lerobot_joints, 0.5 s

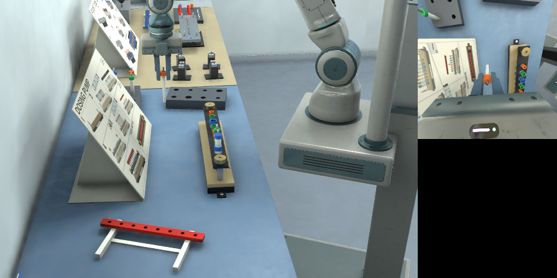R joints 0 24 24 100 -11 58 -87, 532 158 209, 0 0 -100, -91 -42 0, 17. Torso joints 501. Base. Camera -135 1564 844, 31 -82 -48, -94 -35 -1
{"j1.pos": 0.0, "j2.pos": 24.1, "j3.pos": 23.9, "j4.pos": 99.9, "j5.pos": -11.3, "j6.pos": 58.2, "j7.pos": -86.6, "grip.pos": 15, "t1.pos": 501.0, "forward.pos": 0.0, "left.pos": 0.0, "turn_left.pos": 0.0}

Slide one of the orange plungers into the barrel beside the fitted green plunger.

{"j1.pos": -6.3, "j2.pos": 12.8, "j3.pos": 28.5, "j4.pos": 115.0, "j5.pos": -7.1, "j6.pos": 54.0, "j7.pos": -76.1, "grip.pos": 0, "t1.pos": 501.0, "forward.pos": 0.0, "left.pos": 0.0, "turn_left.pos": 0.0}
